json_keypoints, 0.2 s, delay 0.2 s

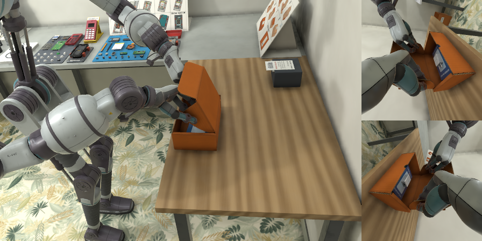R 576 -144 887, 76 -9 -64, 16 99 5, 0, tips 22 38 152, 29 54 152, 6 58 152. L 581 35 888, 77 5 -64, -13 99 -7, 0, tips 22 -39 152, 29 -55 152, 6 -58 152. Base. Camera 718 -963 1531, -18 76 -62, 98 13 -11
{"right": {"points": [485.1, -133.1, 964.1, 574.6, -154.2, 886.4, 577.9, -134.5, 887.3], "thumb": [21.6, 37.5, 152.2], "index": [29.1, 53.8, 151.7], "middle": [6.4, 58.2, 151.7]}, "left": {"points": [488.6, 28.1, 964.5, 579.4, 44.6, 887.2, 581.9, 24.8, 888.5], "thumb": [21.5, -38.8, 152.4], "index": [29.2, -55.1, 152.1], "middle": [6.3, -58.3, 151.7]}, "base": [0.0, 0.0, 0.000]}

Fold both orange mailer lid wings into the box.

{"right": {"points": [457.5, -135.7, 922.2, 562.7, -154.3, 866.5, 564.9, -134.5, 867.6], "thumb": [25.9, 68.8, 140.9], "index": [28.1, 32.6, 139.6], "middle": [6.4, 52.4, 148.6]}, "left": {"points": [462.0, 31.8, 924.2, 568.0, 46.1, 868.9, 569.5, 26.2, 870.2], "thumb": [21.7, -69.4, 141.3], "index": [27.6, -31.9, 138.6], "middle": [6.3, -56.2, 150.6]}, "base": [0.1, 0.0, 0.000]}
